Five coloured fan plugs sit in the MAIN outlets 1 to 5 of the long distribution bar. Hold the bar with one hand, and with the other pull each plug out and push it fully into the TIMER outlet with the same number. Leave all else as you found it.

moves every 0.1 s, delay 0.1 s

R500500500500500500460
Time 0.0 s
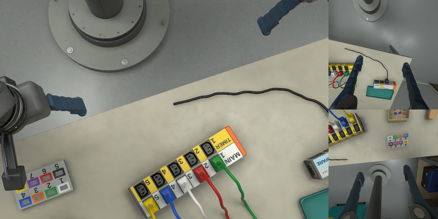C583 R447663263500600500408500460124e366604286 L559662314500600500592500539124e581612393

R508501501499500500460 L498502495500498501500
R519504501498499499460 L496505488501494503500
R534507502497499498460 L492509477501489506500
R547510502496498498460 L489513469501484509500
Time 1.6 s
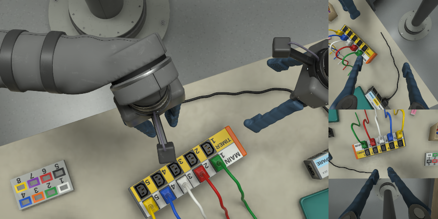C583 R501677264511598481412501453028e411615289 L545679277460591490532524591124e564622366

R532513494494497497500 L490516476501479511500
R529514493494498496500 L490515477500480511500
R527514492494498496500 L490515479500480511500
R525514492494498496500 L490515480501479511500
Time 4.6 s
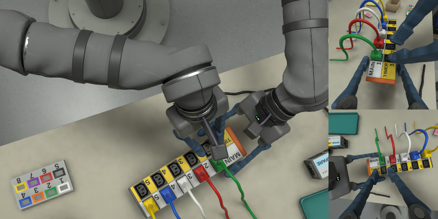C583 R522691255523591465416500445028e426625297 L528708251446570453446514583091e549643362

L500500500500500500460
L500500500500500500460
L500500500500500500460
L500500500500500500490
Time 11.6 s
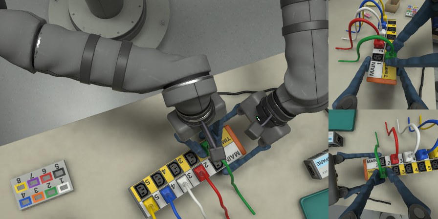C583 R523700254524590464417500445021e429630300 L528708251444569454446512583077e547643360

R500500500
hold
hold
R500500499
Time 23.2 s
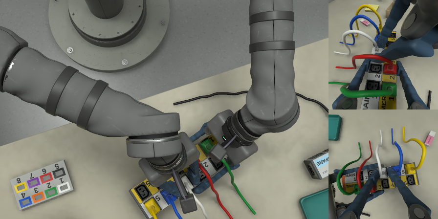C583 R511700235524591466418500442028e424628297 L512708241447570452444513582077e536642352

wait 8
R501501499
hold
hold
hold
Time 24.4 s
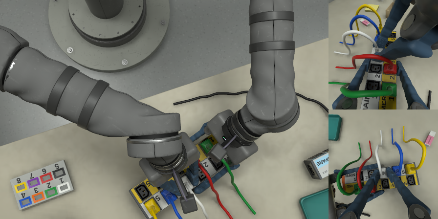C583 R511700235524591466418500442021e424628297 L512708241447570452444513582077e536642352

R500495499 L500513502
R500490499
R500484499
R500477500
R500475500
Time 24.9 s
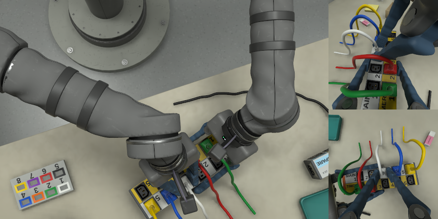C583 R511698235524591466418500442021e423627297 L512708241447570452444513582076e536642352

R499477501
R495489506
R491497513
R488502517e477501491
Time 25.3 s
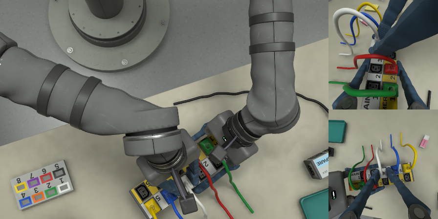C583 R510692237524591465418500442021e419626294 L512708241446570453444512582076e536642352

R488505516
R490506513
R494507509
R497506505
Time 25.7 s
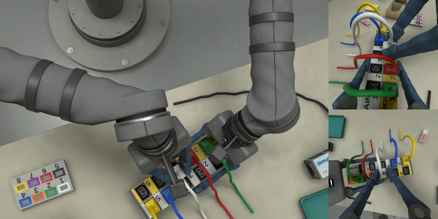C583 R507694241524591465418500442021e412626292 L512708241446570453444512582076e536642352

R499505502
R499503500
hold
hold
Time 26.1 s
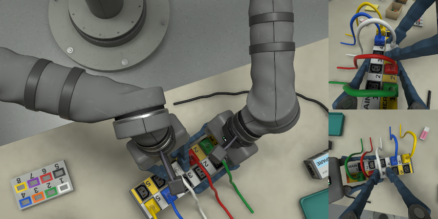C583 R506695242524591466418500442021e412627292 L512708241446570453444512582076e536642352

hold
R500501500500499500500
R500502501
R500505501
R500508500500499500500
R500511500
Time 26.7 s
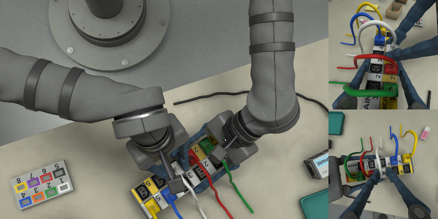C583 R506696242525591466419500441021e412628292 L512708241446570453444512582076e536642352

R500513500
R500515500
R499515500
R499517501
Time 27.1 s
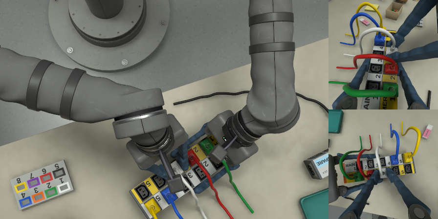C583 R506699242525590466419500441021e412629293 L512708241446570453444512582076e535642351

R499520501
R498520501
hold
hold
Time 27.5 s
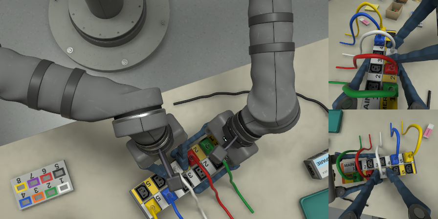C583 R506700242526590465419500441021e411630293 L512709241446570453444512582076e535642351

R499508500 L500513502
R500502500501500501510 L500515503
R500501500501500501507 L500516503
R500500500
hold
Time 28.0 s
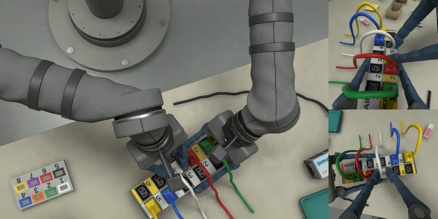C583 R506700242525590465419500441021e412630293 L512709241446570453444512582076e535642351

hold
hold
R500499500
R497493503
R493487508
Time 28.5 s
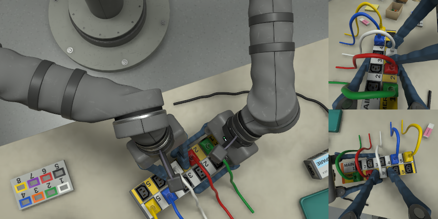C583 R506700243525591466419500441028e411630293 L512709241446570453444512582076e535642351

R488485513
R483486514
R475490504
R470495490
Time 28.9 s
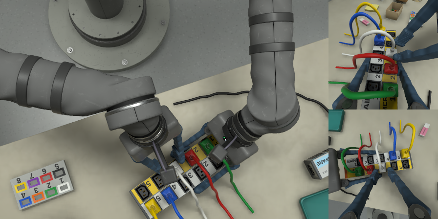C583 R502695247525590465419500441028e403628290 L512709241446570453444512582076e535642352

R477501480
R491506476
R505510475
R514512474
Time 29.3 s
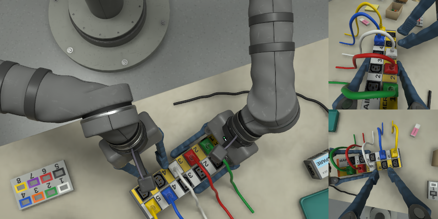C583 R495695240525591466419500441028e401629290 L512709241446570453444512582076e535642352

R516513474
R517512475
R514509479
R512506484
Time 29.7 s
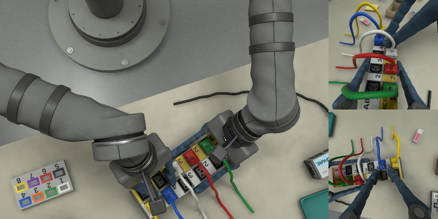C583 R500699232525591466419500441028e412629293 L512709241446570453444512582076e535642352

R508503489
R505502493
hold
hold
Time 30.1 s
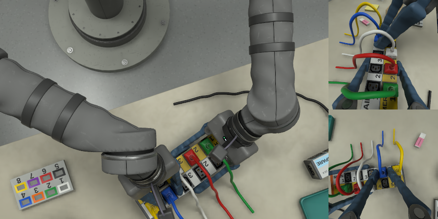C583 R503700229525591466419500441028e417629294 L512709241446570453444512582076e535642352

hold
R500500499500500500473
hold
hold
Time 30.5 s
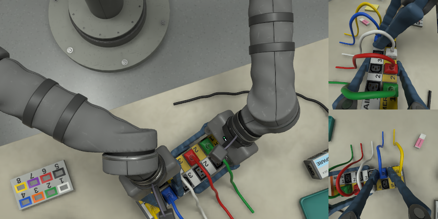C583 R503700228525591466419500441021e417629294 L512709241446570453444512582076e535642352

hold
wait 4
R500495499 L501516502
R500490499
R500484499e497489495
